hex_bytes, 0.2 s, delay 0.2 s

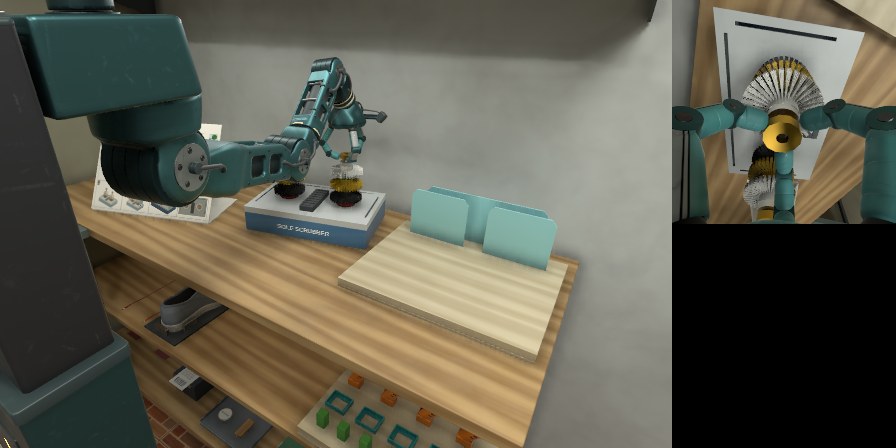R 28 356 1083, 0 100 0, -66 0 -75, 34, tips 0 -25 136, 22 13 136, -22 13 136. Base. Camera 1366, 0 45 89, 100 0 0

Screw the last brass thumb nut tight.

7F58048018057FDBEEE6C80082E7D17C47CD7C383E7D37B8800800800
